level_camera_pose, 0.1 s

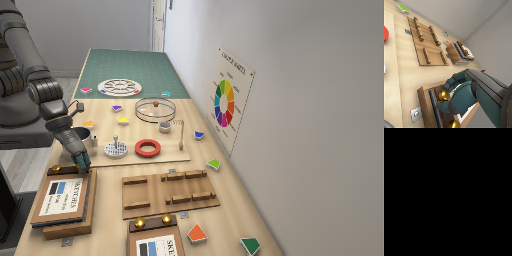R -260 476 480, -1 100 1, 73 2 -68, 30, tips 12 18 104, 20 62 105, 5 60 105. Base. Camera 1350, 7 54 84, 99 -13 0
R435619370499600501573502432030t500500500i500500500m500500500 B500500500

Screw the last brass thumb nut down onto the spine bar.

R435619370499600500592501460030i500498500
